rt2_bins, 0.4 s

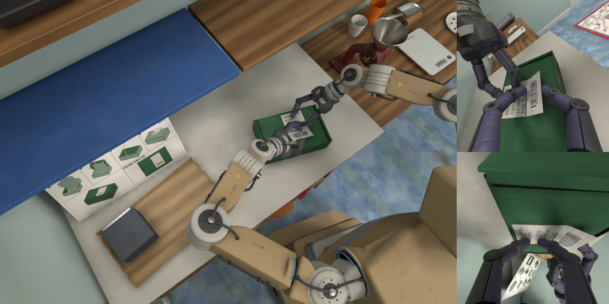R 528 83 935, 4 65 -76, -100 4 -1, 11, tips 0 -13 145, 0 15 147. L 461 96 941, 25 -82 -52, -88 3 -47, 23, tips 0 21 145, 0 -18 146. Base. Camera 126 478 1874, 36 -13 -93, -34 -94 0

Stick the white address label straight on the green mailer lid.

0 127 128 128 128 128 128 218 128 126 128 128 128 128 128 128 128 128 128 128 209 128 125 129 128 128 128 128 128 128
